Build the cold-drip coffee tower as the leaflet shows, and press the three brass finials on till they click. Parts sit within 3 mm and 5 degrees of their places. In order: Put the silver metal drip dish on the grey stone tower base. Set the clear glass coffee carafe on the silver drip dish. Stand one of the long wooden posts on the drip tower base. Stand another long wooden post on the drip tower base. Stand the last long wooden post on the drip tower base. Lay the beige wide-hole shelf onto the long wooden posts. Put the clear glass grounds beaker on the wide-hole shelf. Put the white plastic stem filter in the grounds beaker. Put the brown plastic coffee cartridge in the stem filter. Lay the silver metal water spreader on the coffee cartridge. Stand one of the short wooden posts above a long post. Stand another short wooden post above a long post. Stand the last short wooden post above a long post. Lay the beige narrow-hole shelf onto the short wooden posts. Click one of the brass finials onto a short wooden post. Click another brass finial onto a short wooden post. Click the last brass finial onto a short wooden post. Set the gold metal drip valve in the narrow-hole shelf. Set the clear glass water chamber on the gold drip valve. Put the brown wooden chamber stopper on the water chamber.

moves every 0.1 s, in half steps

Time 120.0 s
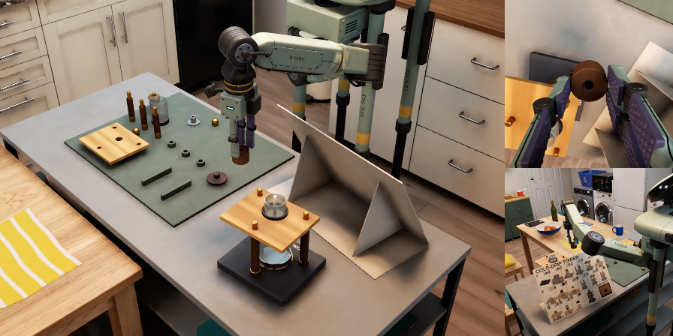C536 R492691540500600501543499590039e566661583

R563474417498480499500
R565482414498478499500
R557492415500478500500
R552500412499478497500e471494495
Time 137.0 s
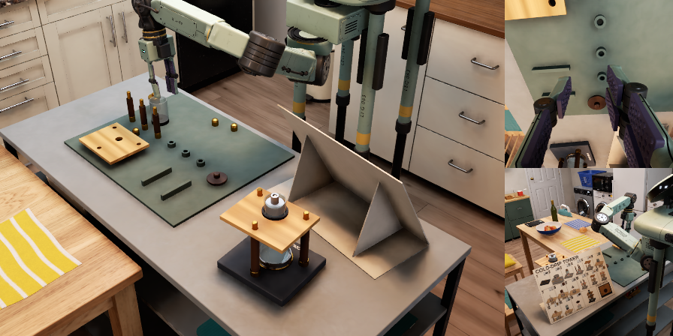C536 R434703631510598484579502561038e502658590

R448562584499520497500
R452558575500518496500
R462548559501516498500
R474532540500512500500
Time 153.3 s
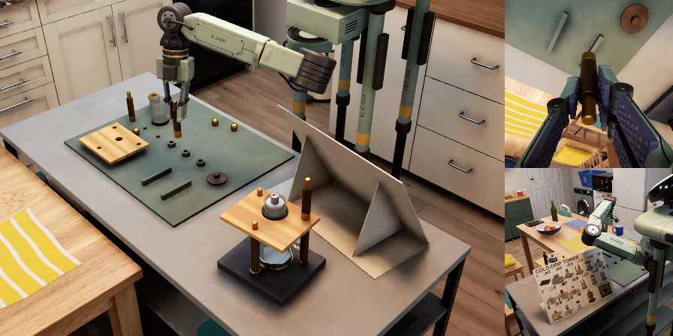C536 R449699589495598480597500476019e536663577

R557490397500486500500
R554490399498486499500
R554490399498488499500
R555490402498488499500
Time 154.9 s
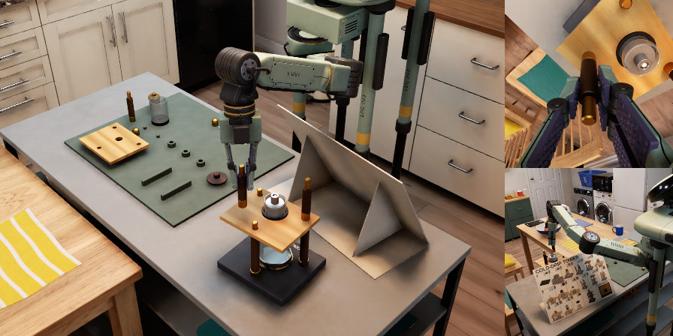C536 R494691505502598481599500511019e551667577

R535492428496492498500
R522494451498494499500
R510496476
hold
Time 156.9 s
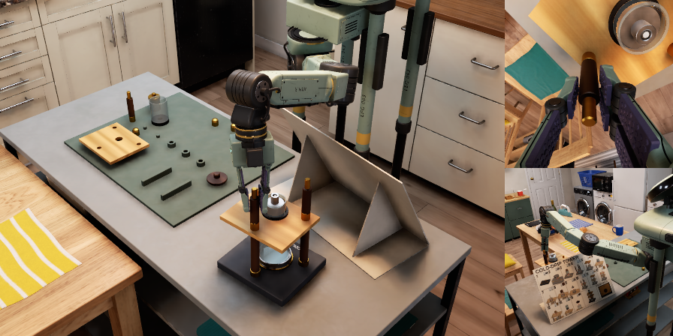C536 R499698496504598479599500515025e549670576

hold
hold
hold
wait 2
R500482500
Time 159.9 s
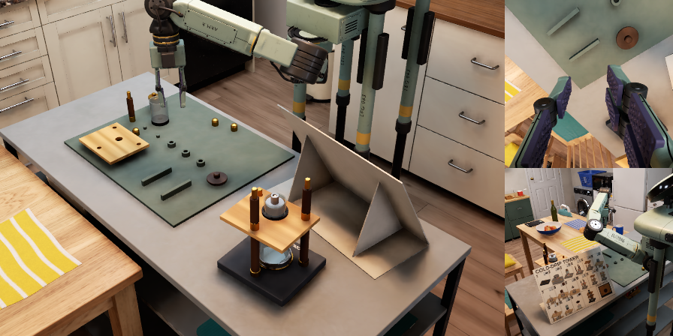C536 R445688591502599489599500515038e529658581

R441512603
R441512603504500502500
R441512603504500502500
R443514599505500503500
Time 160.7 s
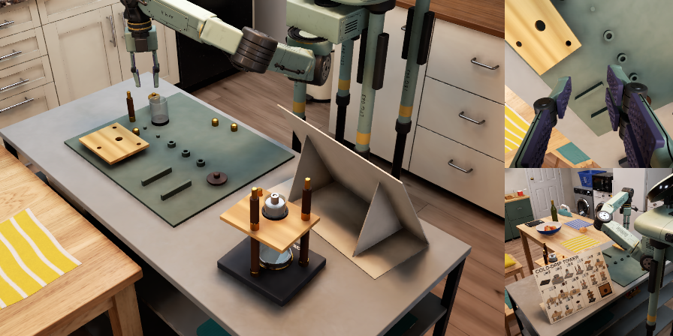C536 R422696633502600495599499515038e499656592

R445548594505500503500
R447548590
R447548590504500502500
R447550590504500502500
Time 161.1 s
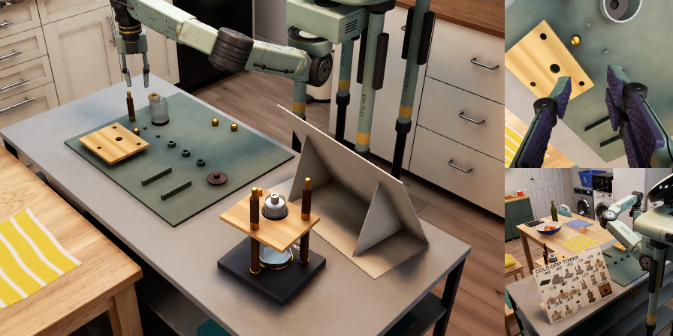C536 R411706652501600497599499516038e485660601

R446550592504500502500
R447548590504500502500
R451544583
R462534564504500502500
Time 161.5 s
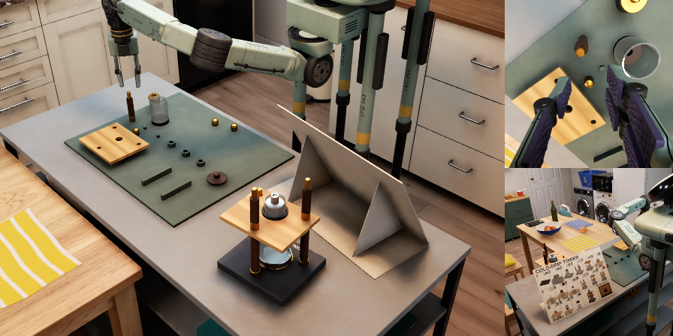C536 R401716670501600499599499516038e471665612

R474524543
R486512520
R495504506501500503500
hold
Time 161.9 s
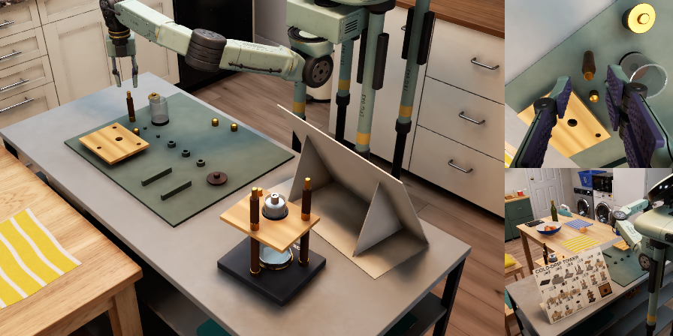C536 R398718674500600500599500516038e467667617

hold
R501514498
R501530498
R501550498
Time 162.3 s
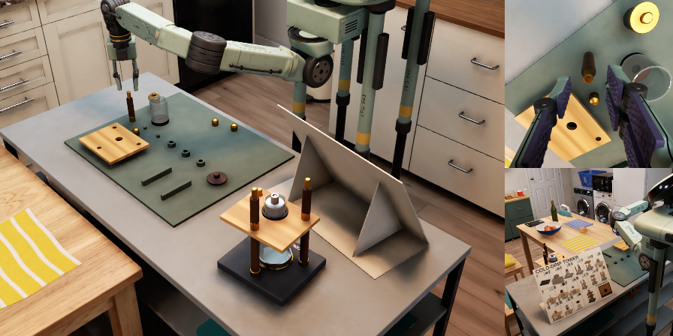C536 R399722674500600500599500516038e468668616

R498560499
R500568500
R500562500
R500548500
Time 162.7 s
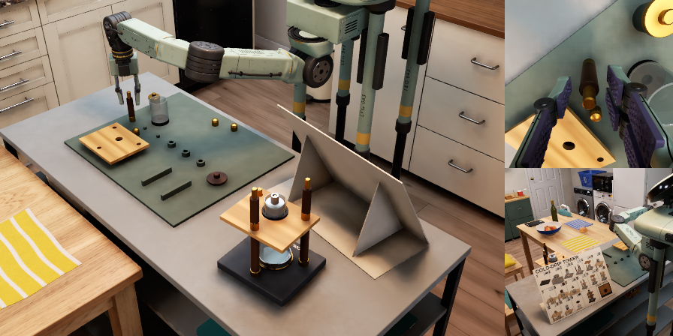C536 R398735674500600500599500516038e466674614

R500528500500500500492
R500516500
R500508500500500500474
hold
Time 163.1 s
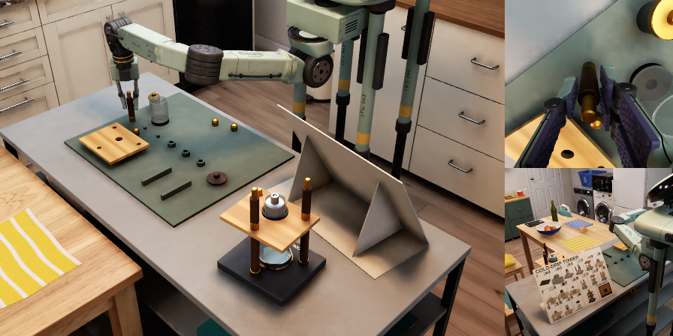C536 R399738674500600500599500516020e466676614

R500502500
hold
hold
R500484500500500500491
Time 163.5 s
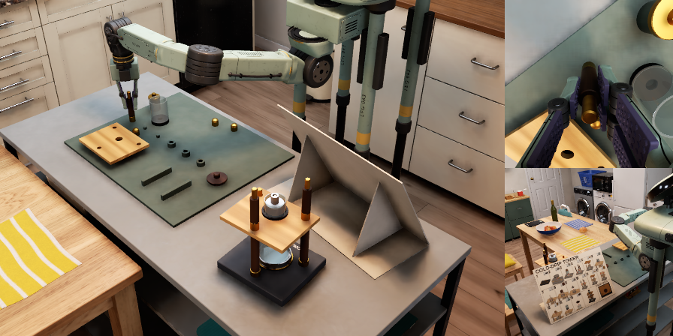C536 R399738674500600500599500516018e466676614

R501462498
R504436493
R513426482
R529432459
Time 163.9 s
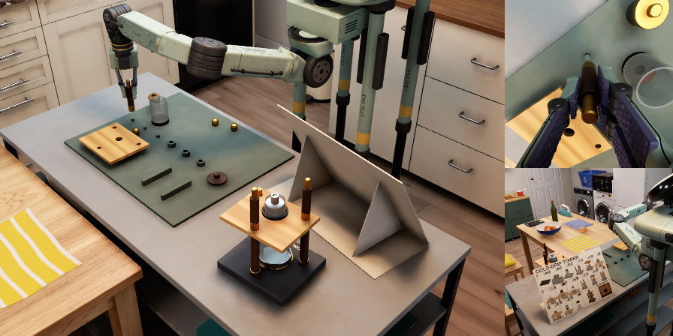C536 R400725671500600500599500516018e468671613

R547446436500498500500
R557454419
R562456410501496498500
R565458407
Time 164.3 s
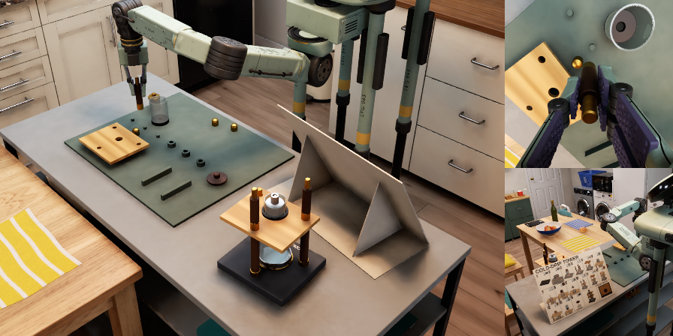C536 R412716654499600500598501518018e481665601

R564460409499496497500
R564458409
R562458410
R564464409501498498500
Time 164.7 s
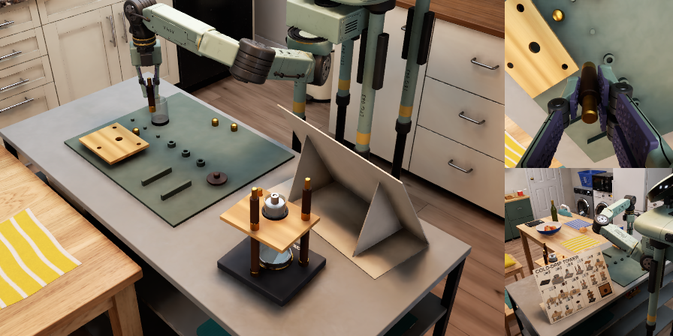C536 R425707636499600500598501519018e498662589

R565470407501496498500
R567478404
R567484404499496497500
R567488404498496499500
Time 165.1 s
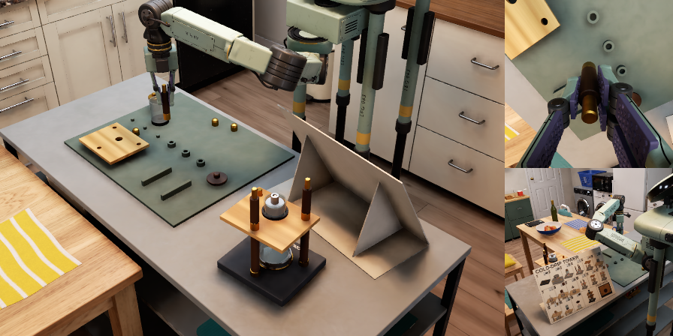C536 R439703616500600500598500522018e517663581

R567486404498496499500
R567486404
R568488402501496498500
R568488402
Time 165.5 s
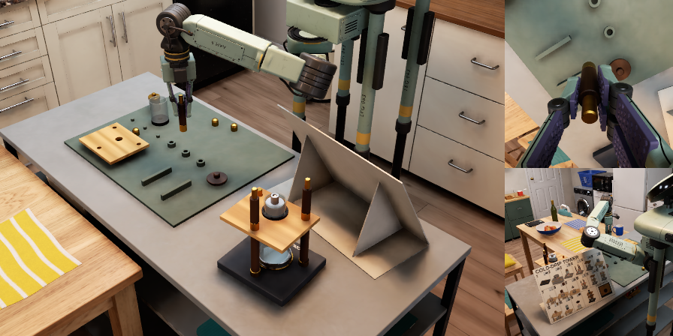C536 R452700596500600501597500524018e535666577

R567488404499496497500
R567486404498496499500
R567486404e573490511
R569488405498498499500e571476519
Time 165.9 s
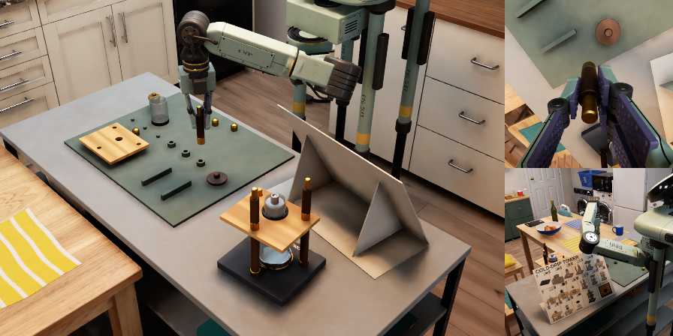C536 R466697576500600500597500526018e550667576

R568486406498496499500e558484517
R567486404e547500509
R567488404500496500500
R567488404
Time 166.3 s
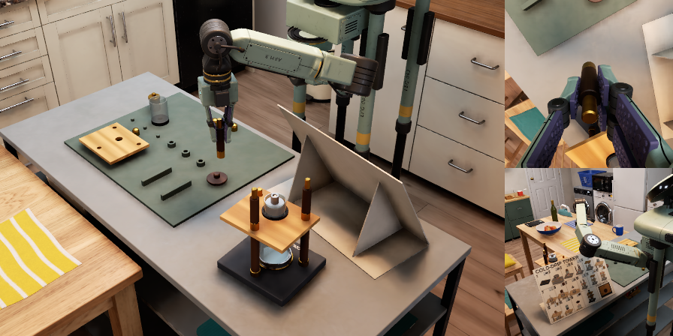C536 R480695556499600501596500529018e560666579

R567488404498496499500e528482516
R567486404e521474517
R566486405498496499500e513484511
R566490405498496499500
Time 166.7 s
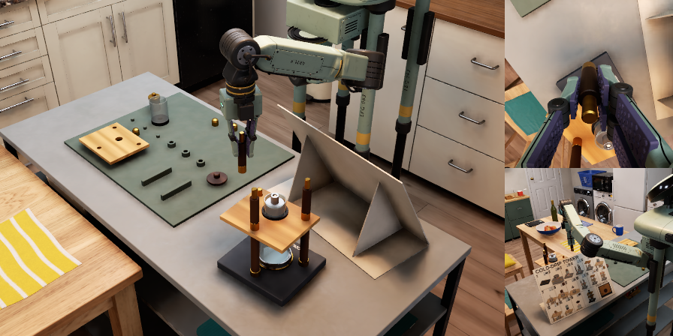C536 R494692537500600501595500531018e565664581

R562494410
R548498430498498499500
R533500451498498499500
R513502478
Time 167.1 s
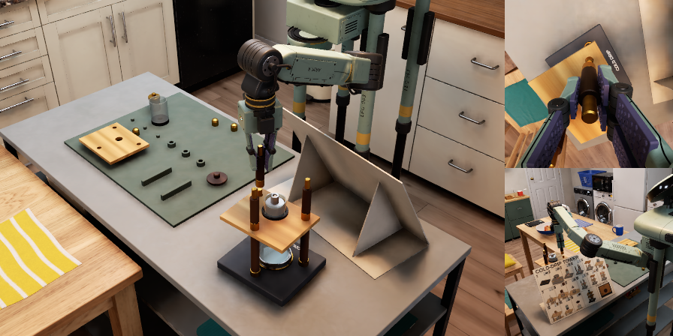C536 R503691523500600500595500532018e564664581

hold
hold
hold
R496506507
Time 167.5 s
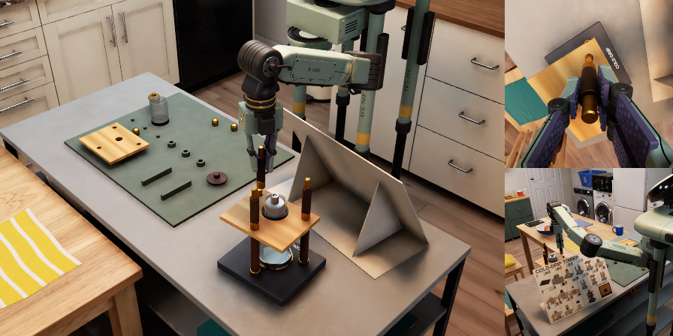C536 R503692523500600500595500532018e564664580

R494512513498500499500
R495516511
R497516505
R500518500
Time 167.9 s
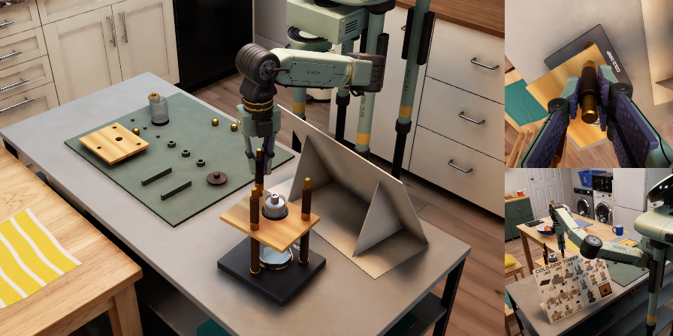C536 R502695525501600499595500532018e566666581

R500520500
R500520500
R500516500
R500510500
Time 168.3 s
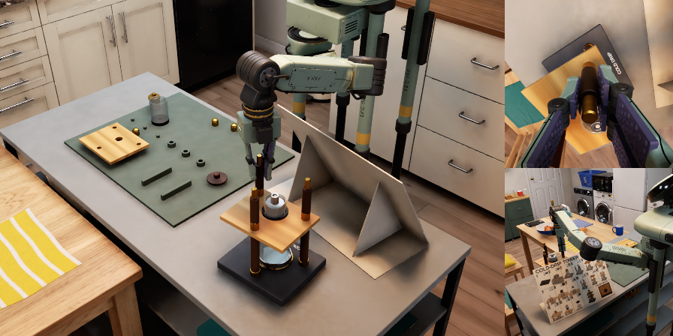C536 R502699525501600499595500532018e567668580

hold
hold
R500500500500500500514
hold
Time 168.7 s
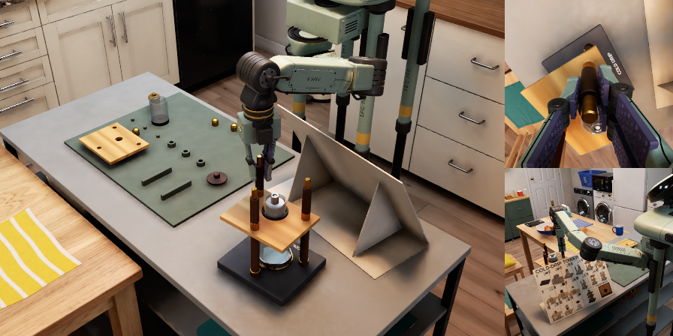C536 R502699525501600499595500532019e567668580

hold
hold
hold
hold
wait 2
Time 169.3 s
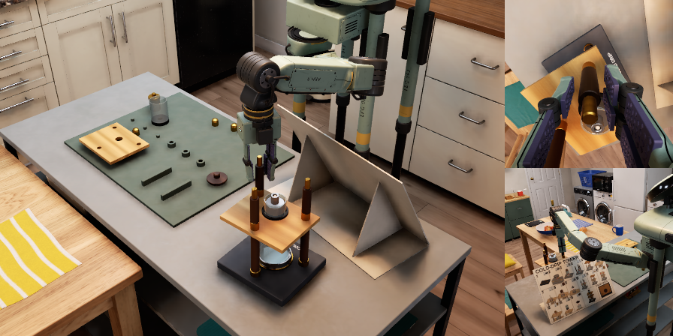C536 R502699525501600499595500532032e567668580

R500482500
R500460500
R499432502
R498414504500500500540
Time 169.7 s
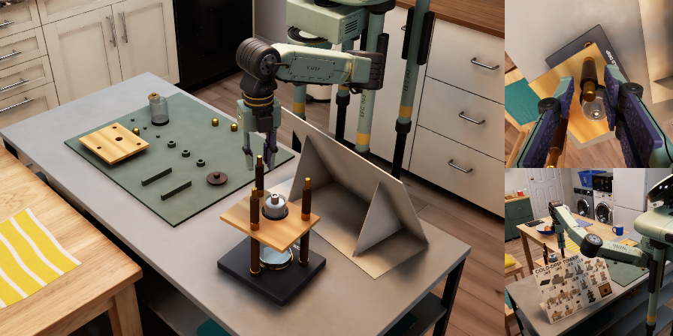C536 R502689525500600499595500532032e565664581

R491420509500496500540
R479440521500490500540
R458472540501480498540
R438496559500470500540
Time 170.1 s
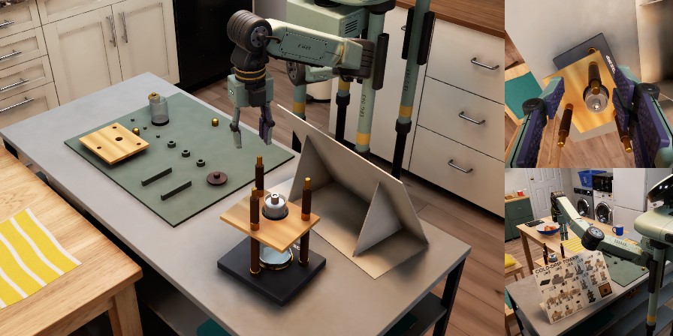C536 R496679531501600499591499541058e559657583

R425510572500464500533
R419514579500460500500
R418516578500460500500
R416518577502460501500
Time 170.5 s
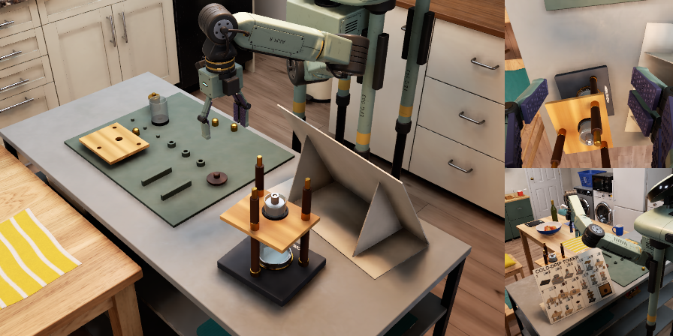C536 R480682547501600499576500565086e555655583

R415518579501460503500
R416516577501460503500
R415516579501460503500e449490500
R413516578502460501500e441502493
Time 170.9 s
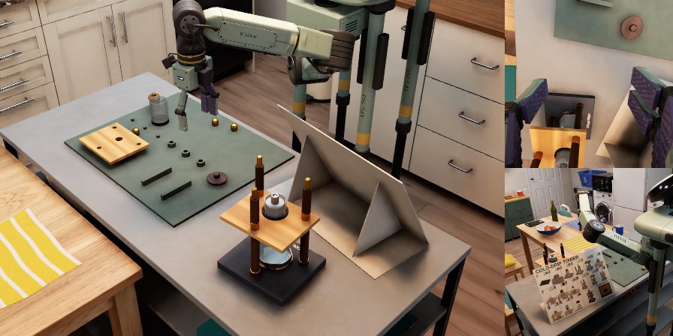C536 R462685563501600499555500584086e547653583

R412518580500460500500e436504495
R413516578499460502500e430514493
R415516579499460502500e429510499
R416516577501460503500e428502505
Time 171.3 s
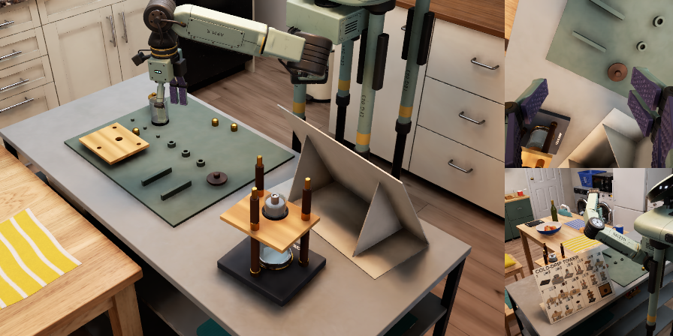C536 R445688579501600499528501596086e532654582

R417516579502460501500e421510506
R418516578502460501500e420512510
R417518579501460503500e420504519
R417518579499460502500e418506522
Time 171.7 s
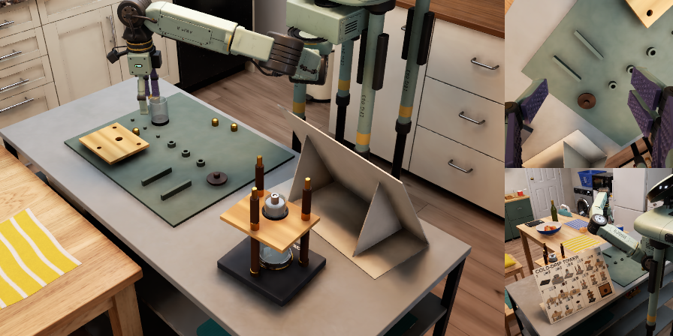C536 R428692596501600500500500600086e516655585

R423524580499462502500e417520520
R425536577499464502500
R432554571499466502500
R439568566501468503500
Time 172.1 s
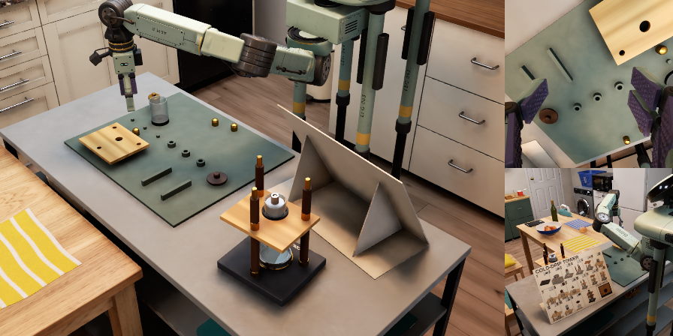C536 R413700611501600499475501597086e500659590

R442576563502470501500
R442580563502470501500
R444578564499470502500
R446578565499470502500
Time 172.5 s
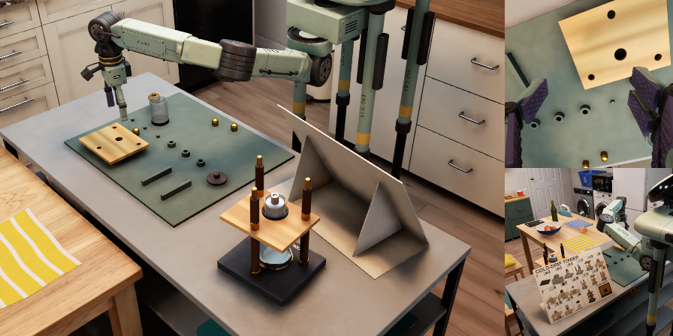C536 R401716625501600500455501589086e488664596

R447580568501470503500
R445580567501470503500
R451574563499472502500
R455570560499474502500
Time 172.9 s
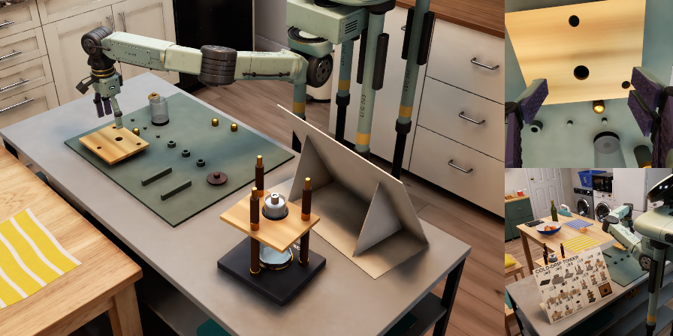C536 R391732639501600500437501578086e476671603

R465558550499480502500
R475538532501486503500
R489518514
hold
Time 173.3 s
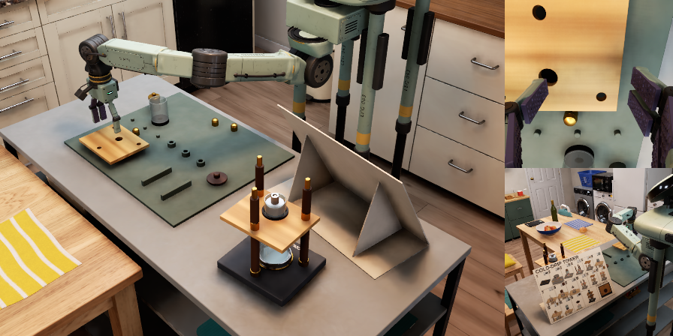C536 R387739645500600500431500572086e469676609

R500500500500500500500
hold
hold
R501516498
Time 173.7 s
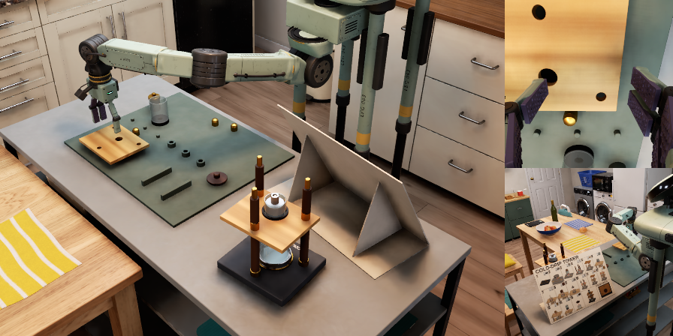C536 R387739645500600500431500572086e469676609

R501530498
R500534500
R500526500
R500520500
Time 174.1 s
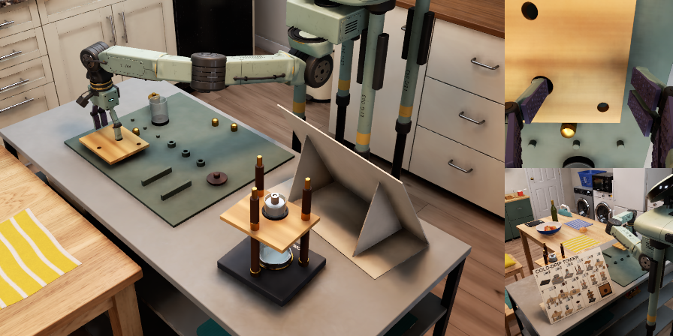C536 R387746645500600500431500572086e469678608

R500514500
R500510500
R500506500500500500481
R500504500
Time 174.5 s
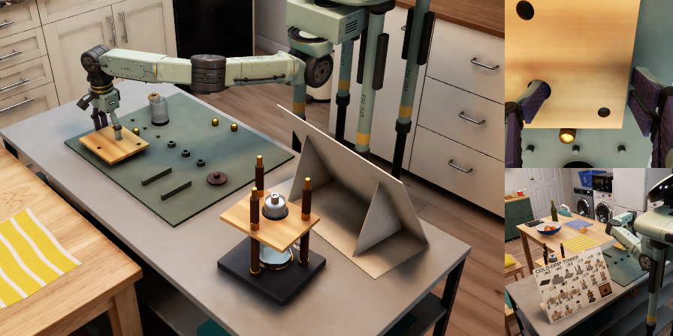C536 R387748645500600500431500572084e469679608

hold
hold
hold
hold
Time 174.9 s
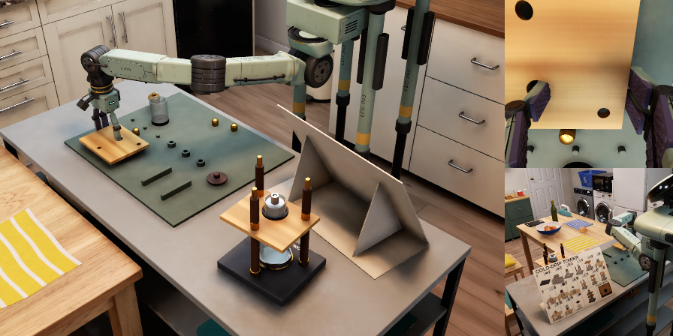C536 R387748645500600500431500572076e469679608

hold
R504484495
R512464488
R528442469
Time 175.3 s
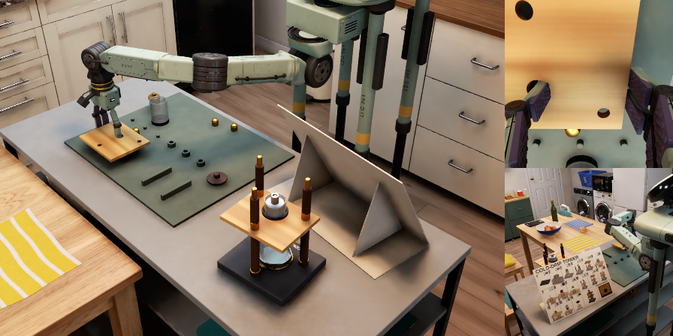C536 R388743643500600500431500572076e470678607

R546430451500498500500
R557424434
R563424431
R566426430e568476451
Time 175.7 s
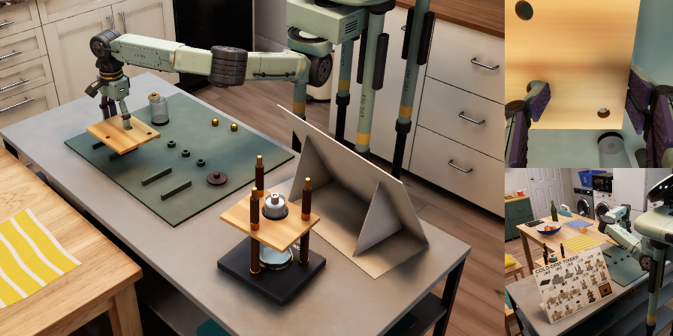C536 R400728630499600500430499571076e483669597

R563426431e563492453
R564426429501498498500e565488458
R563426431
R564426429499498497500
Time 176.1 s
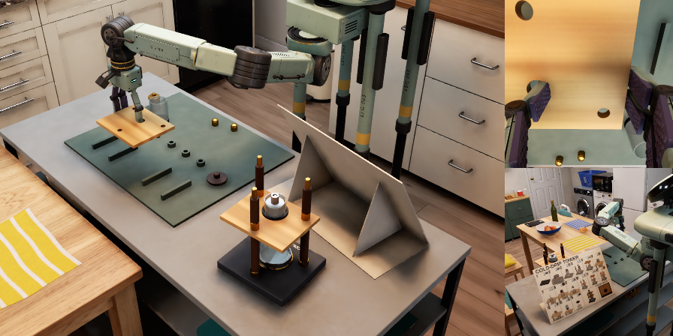C536 R413713616499600501429499571076e497665588

R565426427
R567434426
R572442422499498497500
R575452419
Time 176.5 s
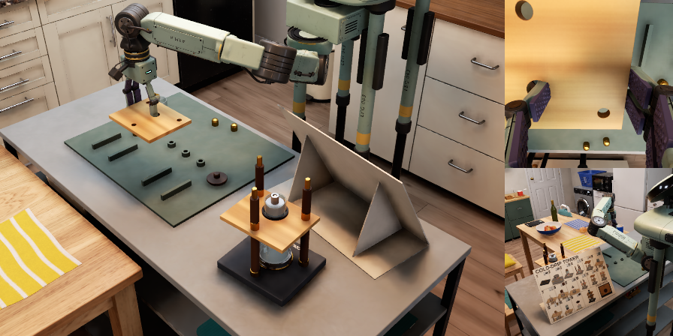C536 R427700600500600500428500570076e511660584

R575460414500498500500
R576466417500498500500
R577466415
R577466415499498497500
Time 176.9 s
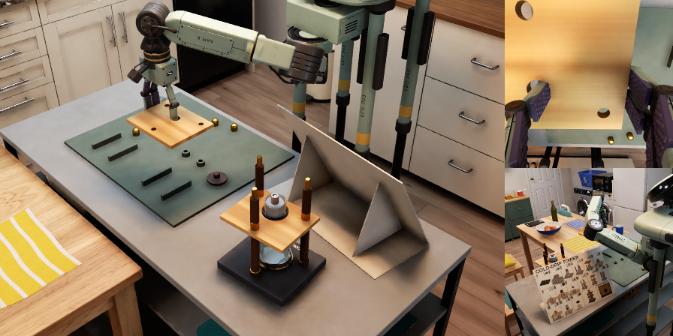C536 R442693583499600501428499569076e528658581

R574466416
R578464413
R580464414498498499500
R576466417
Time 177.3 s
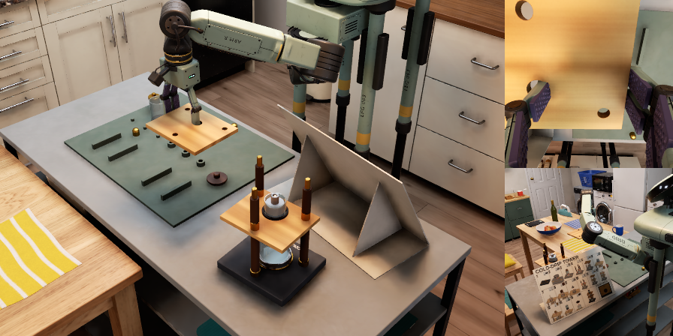C536 R458686565500600500427499568076e540658580

R577466415
R578468413498498499500
R577474415
R578486413
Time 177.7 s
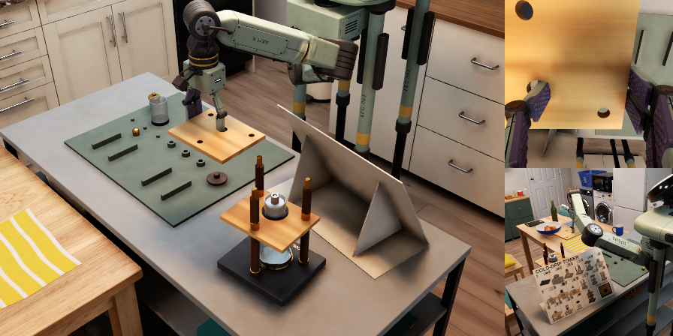C536 R474680547499600500426499568076e548657581

R579496412499498497500
R579504412
R581506411498498499500
R578508413
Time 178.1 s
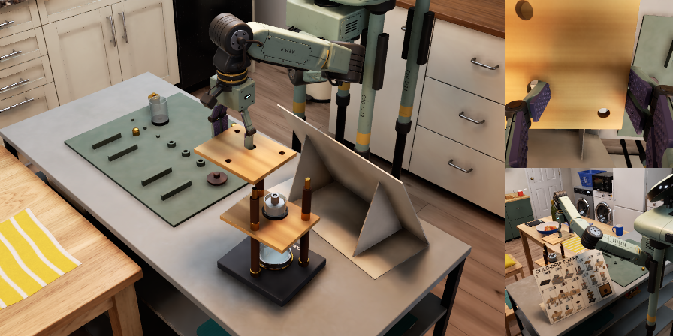C536 R490681529500600501426499567076e553659581

R573510420498498499500
R556510436498498499500
R537508456
R517504479
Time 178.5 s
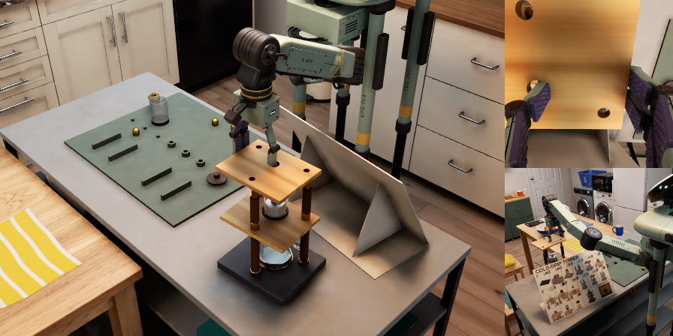C536 R501683517499600501425499566076e553660580

hold
R500500500
hold
hold
R498506499500496500500
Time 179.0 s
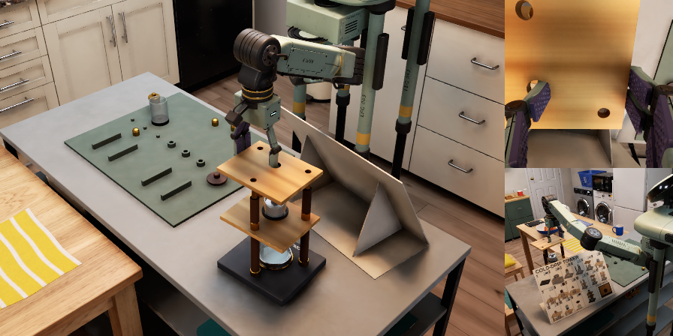C536 R501683517500600500425500566076e553660580

R498514499500494500500
R500518500
R499518502
R499524502
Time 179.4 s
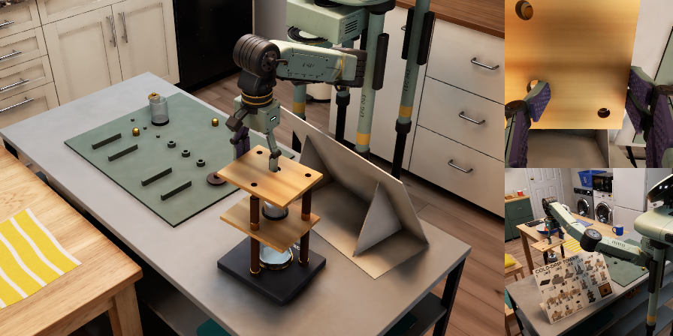C536 R501686517500600500423500564076e555662579

R500530500
R501528498500498500500
R500518500
R500510500
